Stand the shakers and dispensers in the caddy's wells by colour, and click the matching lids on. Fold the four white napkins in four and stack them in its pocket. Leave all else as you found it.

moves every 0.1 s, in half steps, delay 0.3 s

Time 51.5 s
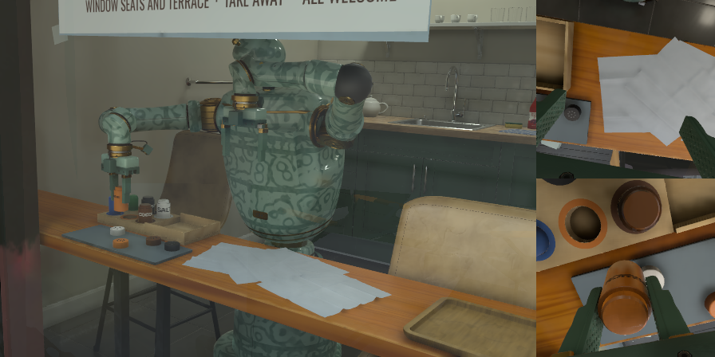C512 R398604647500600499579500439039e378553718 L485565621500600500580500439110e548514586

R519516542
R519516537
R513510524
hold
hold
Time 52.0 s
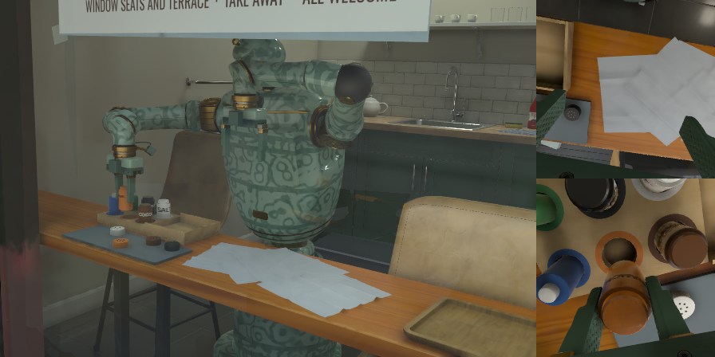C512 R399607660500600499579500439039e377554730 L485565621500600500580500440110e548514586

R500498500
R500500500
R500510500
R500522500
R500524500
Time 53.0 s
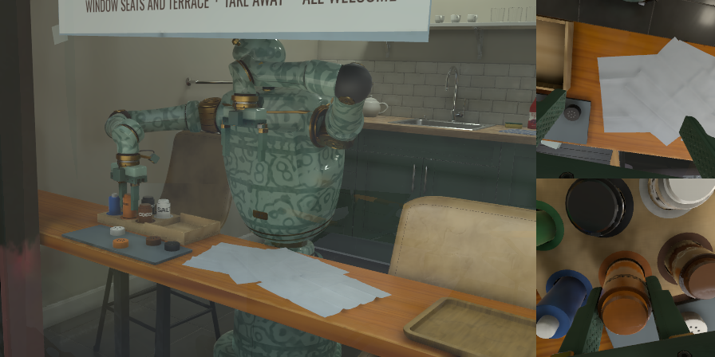C512 R401614663501600500579499439039e377558733 L485565621500600500580500439110e548514586

hold
hold
hold
R502500501502500501511
hold
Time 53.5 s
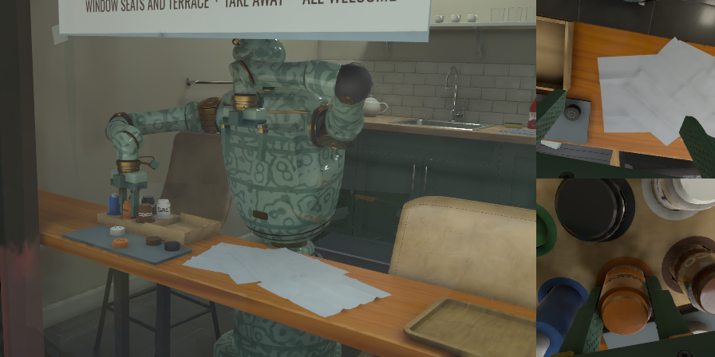C512 R401618663501600500579499439039e377559733 L485565621500600500580500439110e548514586

hold
R500498500
R500484500
R500462500
R502444501
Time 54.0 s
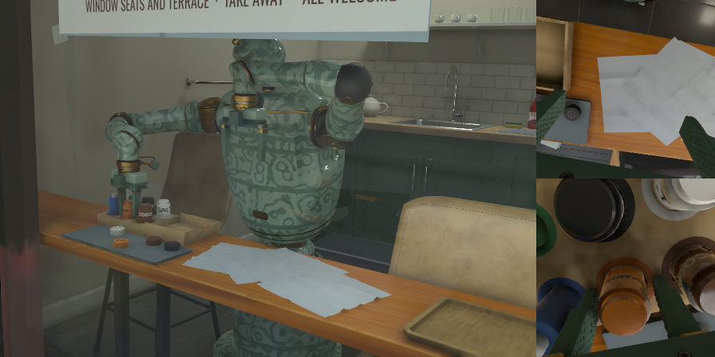C512 R401618663500600500579500439050e377559732 L485565621500600500580500439110e548514586

R502440501498500499500
R502452501
hold
hold
R500500500
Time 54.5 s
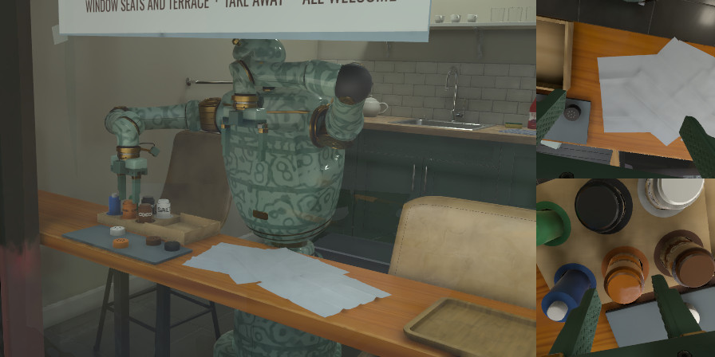C512 R401607663500600499579499439050e377554733 L485565621500600500580500439110e548514586

hold
R499498490
R494496471
R491496457
R491496453
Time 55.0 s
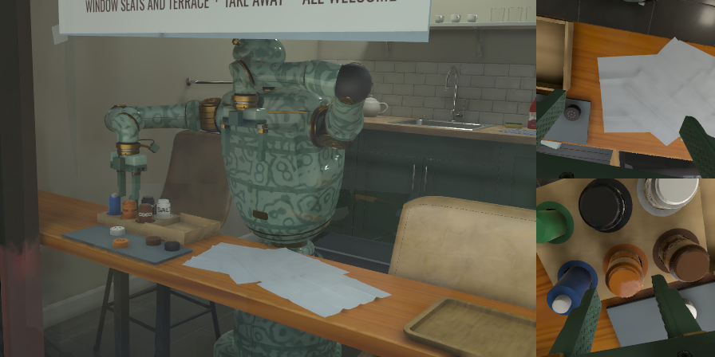C512 R400605663500600500579499439050e376553733 L485565621500600500580500439110e548514586

R495502450499500502503
R499510443
R503518441500500500503
R504520439
R504530444
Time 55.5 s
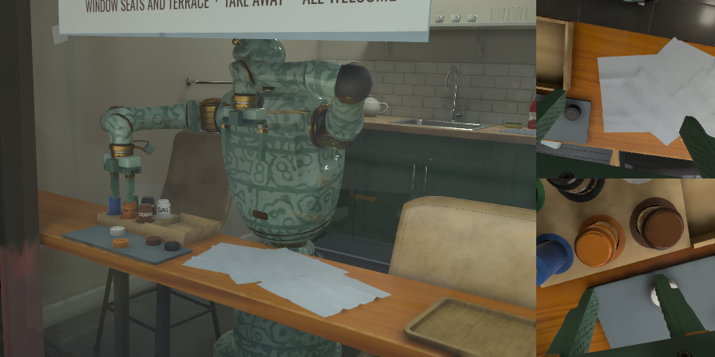C512 R399605651500600500579500439053e377553722 L485565621500600500580500439110e547514586

R503550453
R501550468e514540473
R499526486
hold
hold
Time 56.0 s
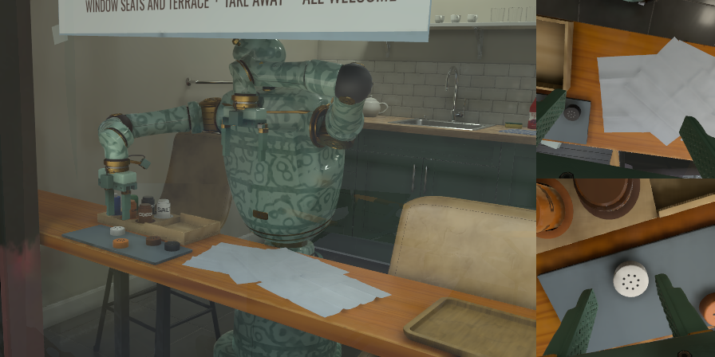C512 R399616636500600501579500439056e381560706 L485566620500600500580500439110e547514586

hold
R500514500
R500530500
R500536500
R500532500
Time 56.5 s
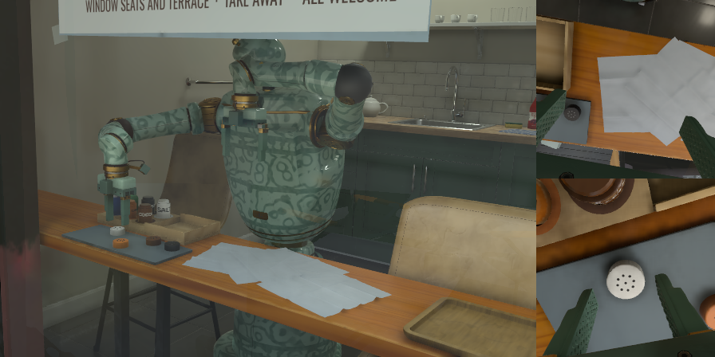C512 R399617635500600500579500439056e382561706 L485565621500600500580500439110e548514586

R500520500
hold
hold
R502498501500500500460
R502498501500500500460
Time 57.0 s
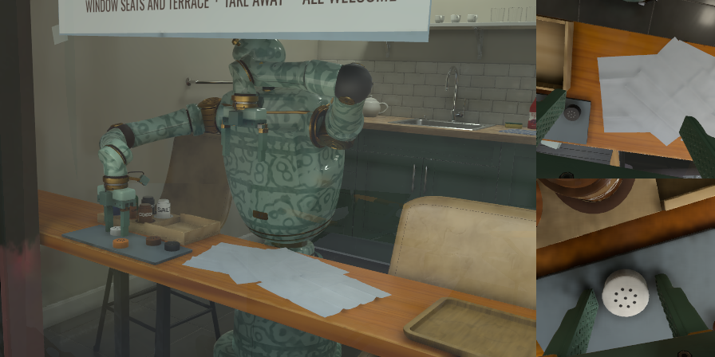C512 R399624635500600500579500439056e383566706 L485565621500600500580500439110e548514586

R502498501500500500461
hold
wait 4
R500464500
R502430501
R505430508
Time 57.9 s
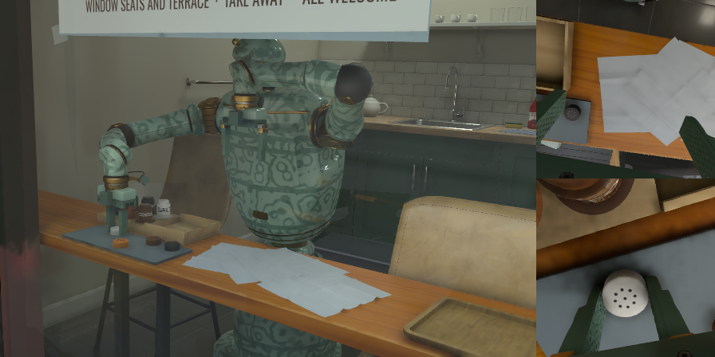C512 R399624635500600500579500439039e383566706 L485565621500600500580500439110e548514586

R509446512
R510454515
R513454517500500500500
R519464526
R524474533
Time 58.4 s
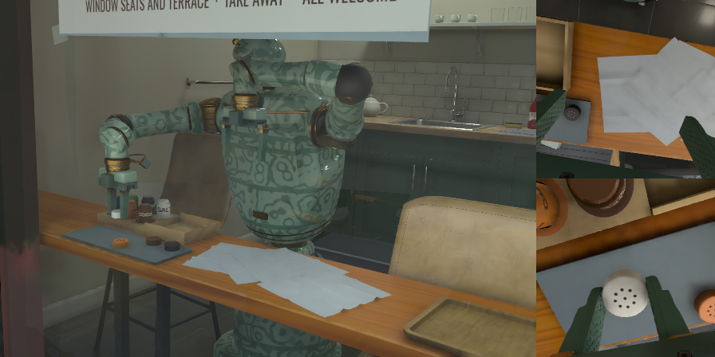C512 R400611636500600500579500439039e381558707 L485565621500600500580500439110e548514586

R528480535
R528482538
R532490543
R535496547
R536498548
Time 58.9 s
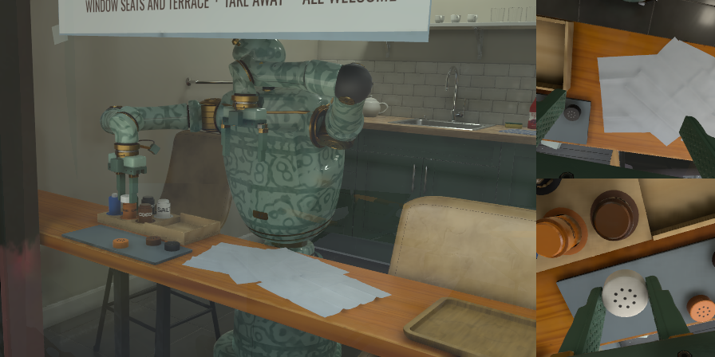C512 R405602643500600499579500439039e379552712 L485565621500600500580500439110e548514586

R536498548e495502527
R537500551
R539502552
R544504559500500500500
R546506563
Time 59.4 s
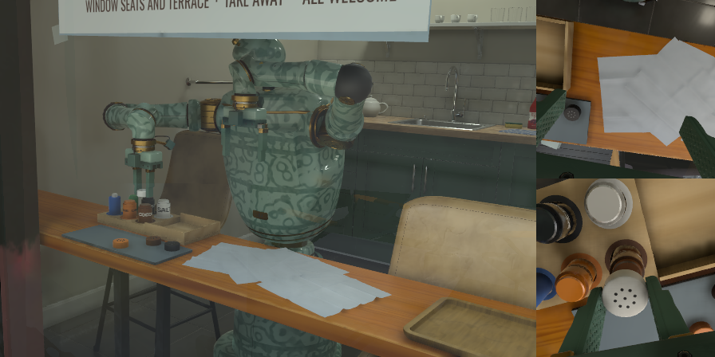C512 R414601656500600499579500439039e377550719 L485565621500600500580500439110e548514586

R529504541
hold
R502500501
hold
hold
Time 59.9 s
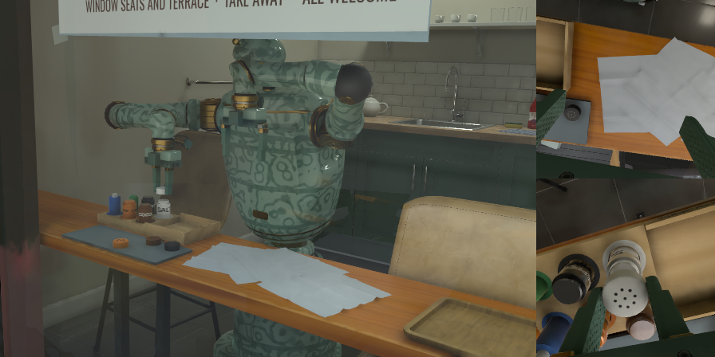C512 R425602670500600499579499439039e376549725 L485565621500600500580500440110e548514586

R500506500
R500514500
R502518501
R502518501
R502514501
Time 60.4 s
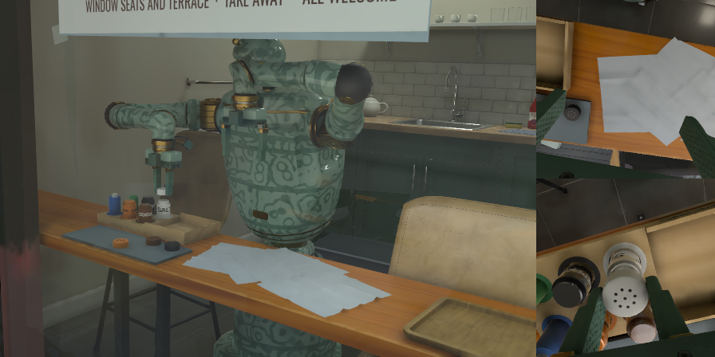C512 R425603670501600500579499439039e376550725 L485565621500600500580500439110e548514586

R500512500
R500510500
R499510502
R501510503
R502510501
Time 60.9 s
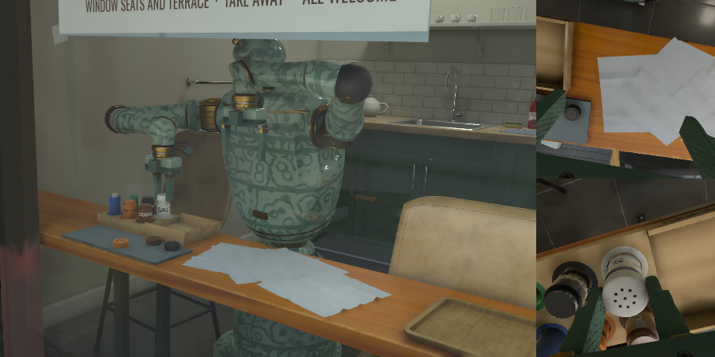C512 R425608670501600500579499439039e377553725 L485565621500600500580500439110e548514586

R500510500
R500514500
R500518500
R502522501
R502522501
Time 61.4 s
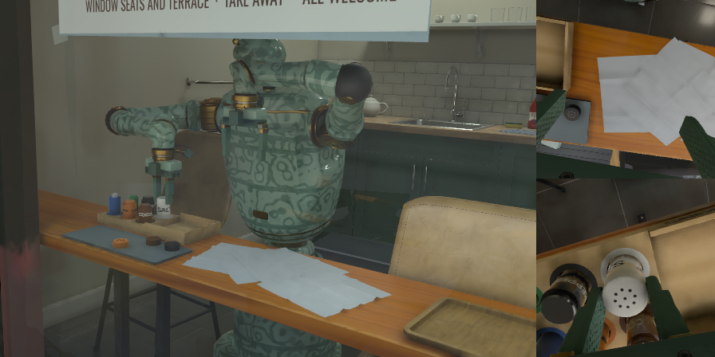C512 R425609670500600500579499439039e377554726 L485565621500600500580500439110e547514586

R502522501502500501500
hold
hold
R501508503
R501498503
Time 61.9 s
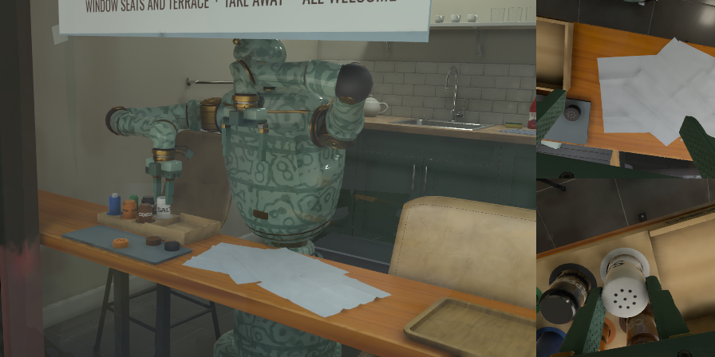C512 R425610670499600500579500439039e377554725 L485565621500600500580500439110e547514586

R502490501
R502486501500500500500
R502488501
hold
hold
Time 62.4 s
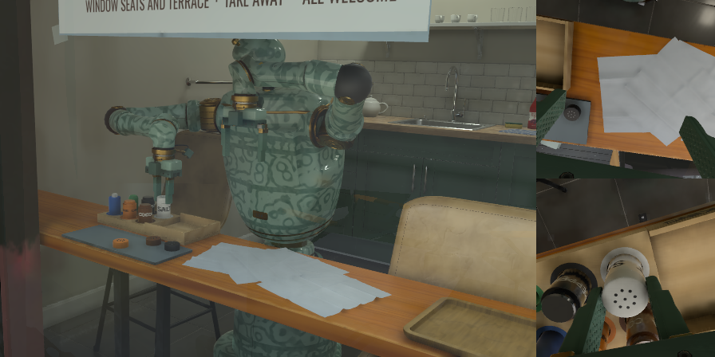C512 R425608670500600500579500439039e377553725 L485565621500600500580500440110e548514586

hold
R500506500
R500512500500500500513
R499510502
hold
R502500501
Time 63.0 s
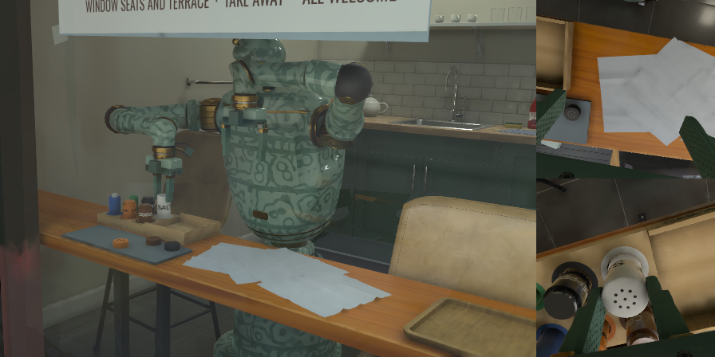C512 R425608670500600500579500439039e377553725 L485565621500600500580500439110e548514586

R502494501
R502470501
R500450500
R502460501
hold
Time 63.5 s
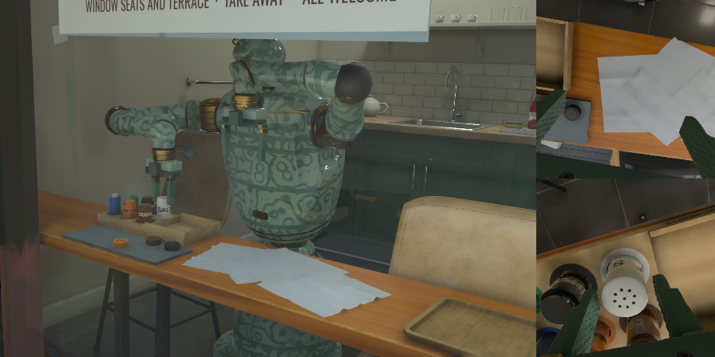C512 R425609670500600500579500439052e377553725 L485565621500600500580500439110e548514586

hold
hold
R501498475e501508475
R504496451
R506494440
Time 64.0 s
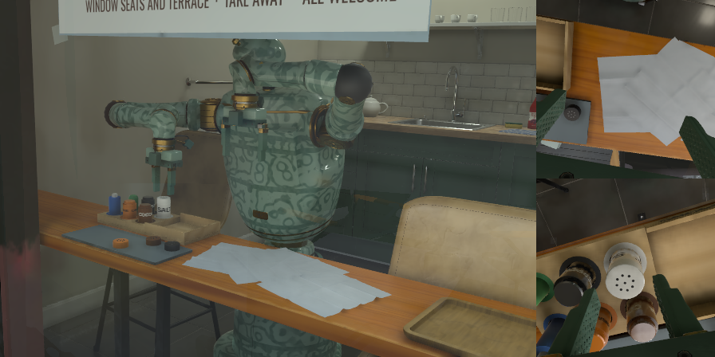C512 R425602670500600500579500439052e376548725 L485565621500600500580500439110e548514586

R504494439
R504502435498500499500
R505512426498500499503
R507516420
R507514420
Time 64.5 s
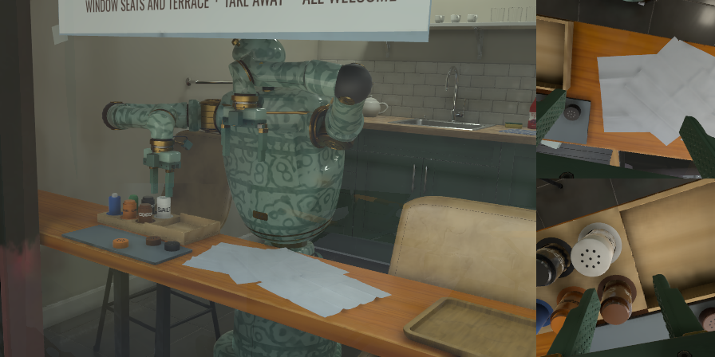C512 R426601657500600500579501439052e379549710 L485565621500600500580500439110e547514586

R507514423
R505514421498500499500e532522440
R505516419
R504516423
R505526442
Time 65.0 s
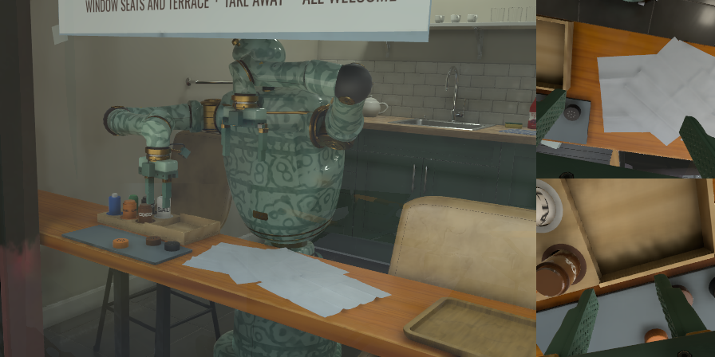C512 R427605637500600500579500439055e384552696 L485565621500600500580500439110e547514586

R502534462
R501540468
R499538471
R500524484500500500500
R500508496
